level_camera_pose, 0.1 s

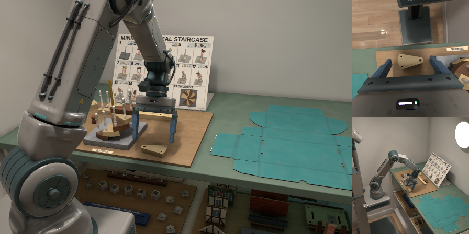R -83 447 783, -11 91 -40, -96 0 27, 104. Camera 511, -1 44 90, 100 3 0
R479612446489591460404500527104

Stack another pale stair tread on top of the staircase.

R479613446489591461404500527104
